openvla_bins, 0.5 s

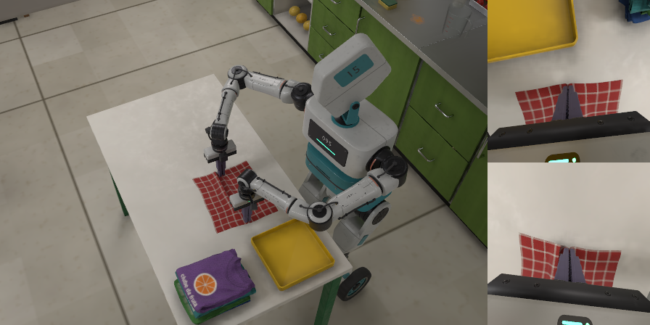R -98 44 2229, 0 64 77, 91 -33 27, 3. L 13 226 2077, 0 64 77, -91 32 -27, 2. Base. Camera 2557, -1 -64 -77

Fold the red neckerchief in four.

127 120 120 128 128 128 11 127 121 119 129 129 128 0 128 128 128
